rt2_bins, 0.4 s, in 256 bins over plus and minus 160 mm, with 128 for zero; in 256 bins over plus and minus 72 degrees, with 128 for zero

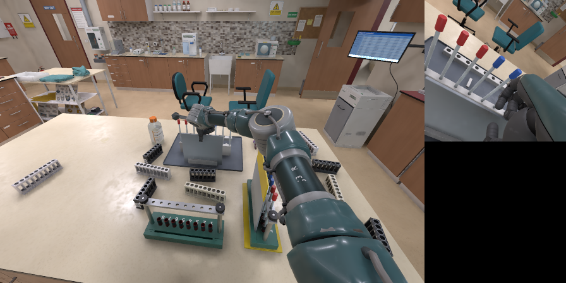R 771 -343 177, 8 -5 -100, 75 -65 10, 11, tips 17 29 107, 18 66 108, 6 43 74, -10 40 66, -21 39 60. Base. Head -29 35. Camera 133 -47 657, 71 -39 -58, -48 -88 0

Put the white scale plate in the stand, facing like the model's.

0 128 128 128 128 128 128 249 128 129 128 129 123 128 128 128 128 128 128 128 128 128 128 128 128 128 128 128
